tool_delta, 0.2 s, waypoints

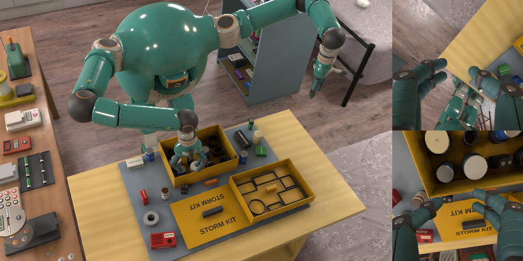R 9 1075 737, 5 100 -4, 96 -4 27, 44, tips 0 -31 145, 12 30 147, -12 30 146. L 472 964 1021, 0 100 0, -47 0 -88, 32, tips 0 25 146, 12 -24 147, -12 -24 147. Base. Camera 1893, 2 76 64, 100 -3 0

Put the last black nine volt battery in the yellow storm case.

R485486499502503518501t500500500i500500500m500500500 L500500500t500500500i500500500m500500500 B500500500
